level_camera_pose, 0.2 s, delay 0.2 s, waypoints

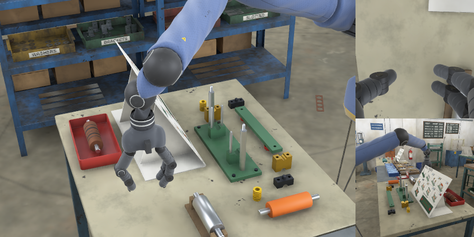R -110 926 1155, -1 100 1, 95 0 31, 59, tips 0 -42 177, 15 40 178, -15 40 178. Base. Camera 1034, -2 54 84, 100 3 0
R472731539499600501595500531059t500500500i500500500m500500500 B500500500

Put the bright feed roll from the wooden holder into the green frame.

R496732529500600500596500529059 B500500501
